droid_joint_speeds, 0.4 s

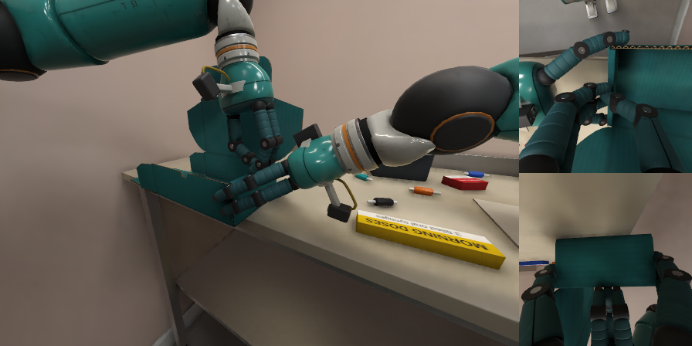R joints 89 43 -81 110 50 -23 -62, 445 142 47, 20 84 -50, -97 22 -1, 126, tips 0 -78 144, 12 71 148, -12 74 146. L joints 82 62 -50 114 -88 91 146, 442 140 82, 1 -18 -98, 23 96 -18, 0, tips 0 1 141, 12 0 142, -12 -1 145. Torso joints 441. Base. Head 22 19. Camera 189 34 162, 88 35 -32, 37 -93 0

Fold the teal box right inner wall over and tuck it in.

[-0.01, 0.00, 0.01, 0.01, -0.01, -0.01, 0.01, 0.06, 0.000, -0.012, -0.003, 0.000, 0.016, -0.003, 0.000, 0.003, 0.000, 0.06, 0.01, 0.03, 0.01, 0.07, 0.05, 0.03, 1.00, 0.000, 0.000, 0.000, 0.000, 0.000, 0.000, 0.000, 0.000, 0.000, 0.000, 0.000, 0.000, 0.000, 0.00, 0.00]
